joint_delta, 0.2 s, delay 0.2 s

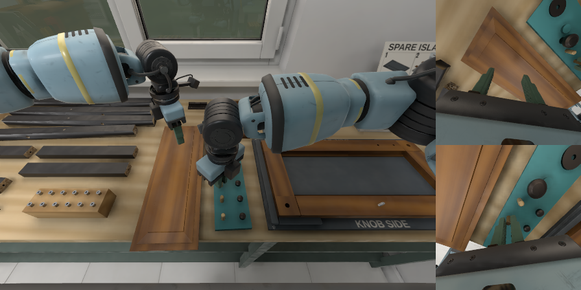R joints 128 15 -103 106 95 -77 45, 430 -8 40, 0 0 -100, 70 -71 0, 11. L joints 131 26 -102 86 -80 83 -4, 567 126 92, 0 -1 -100, -88 -48 0, 60. Torso joints 365. Base. Head 0 49. Camera 207 0 443, 66 0 -75, 0 -100 0

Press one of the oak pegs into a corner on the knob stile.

R500500500500500500500489 E498500
